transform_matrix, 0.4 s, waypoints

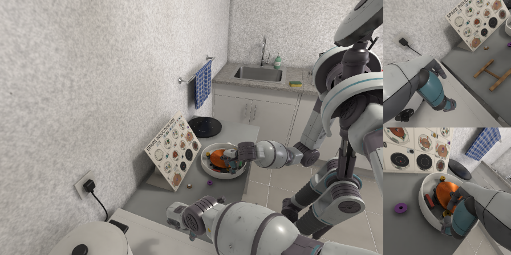R 448 17 831, 1 -1 -100, 59 -80 2, 10, tips 24 36 133, 26 78 135, 9 55 83. L 522 500 955, 1 0 -100, -95 31 -1, 50, tips 21 -10 153, 21 -106 155, 8 -54 93. Base. Camera 301 879 1702, 33 -76 -56, -93 -37 -4
right matrix: 0.804 0.594 0.014 0.448 0.594 -0.804 -0.012 0.017 0.004 0.019 -1.000 0.831; gripper: 0.010; thumb: 0.024 0.036 0.133; index: 0.026 0.078 0.135; middle: 0.009 0.055 0.083
left matrix: -0.306 -0.952 0.006 0.522 -0.952 0.306 0.001 0.500 -0.002 -0.006 -1.000 0.955; gripper: 0.050; thumb: 0.021 -0.010 0.153; index: 0.021 -0.106 0.155; middle: 0.008 -0.054 0.093
base: 0.000 0.000 0.000

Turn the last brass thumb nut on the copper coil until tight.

right matrix: 0.715 0.699 0.016 0.449 0.699 -0.715 -0.010 0.017 0.005 0.018 -1.000 0.830; gripper: 0.015; thumb: 0.024 0.033 0.133; index: 0.025 0.083 0.135; middle: 0.009 0.054 0.087
left matrix: -0.306 -0.952 0.006 0.522 -0.952 0.306 0.000 0.501 -0.002 -0.006 -1.000 0.955; gripper: 0.049; middle: 0.008 -0.054 0.092
